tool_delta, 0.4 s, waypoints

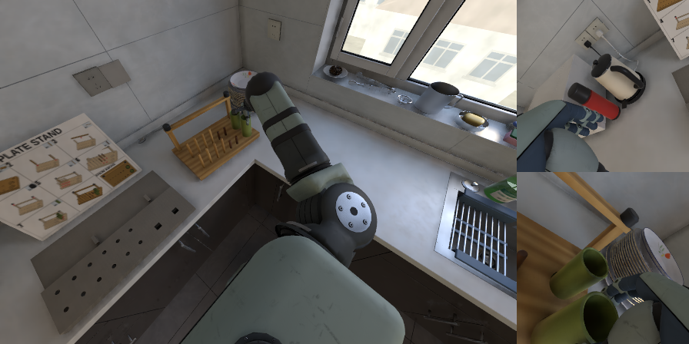R -61 573 695, -2 100 -2, -29 1 96, 48, tips 14 7 104, 20 68 105, 6 67 105, -8 36 48. L -570 347 -171, -1 100 0, 99 1 -12, 81, tips 13 10 103, 18 -89 104, 3 -89 105, -11 -90 102. Base. Head -48 56. Camera 1501, 0 84 55, 100 0 0

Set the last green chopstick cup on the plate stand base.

R500499503500500500484t499508500i499495500m500496499r500501500 L500500500 B500500500 E501500
